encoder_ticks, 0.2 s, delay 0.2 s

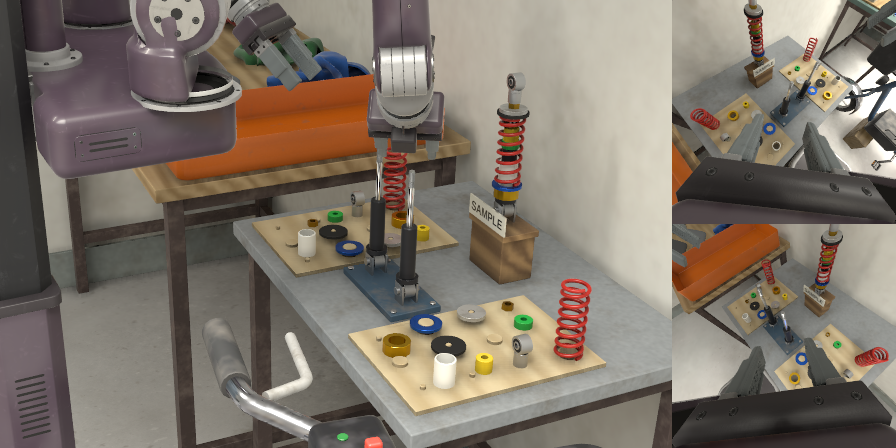R joints 26 14 50 111 94 45 7, 380 -165 317, 40 58 -70, 83 -57 0, 56. L joints 27 14 49 111 94 45 6, 382 179 320, 42 -58 -70, -82 -57 -1, 56. Torso joints 855. Base. Camera -331 -1332 840, 42 80 -43, 89 -45 1
2343,2213,2617,3308,3116,2559,2122,56,2355,2212,2605,3315,3112,2561,2116,56,855,0,0,2048

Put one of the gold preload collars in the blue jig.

2347,2214,2616,3308,3113,2560,2122,56,2352,2208,2607,3318,3117,2560,2114,56,855,3,22,2012
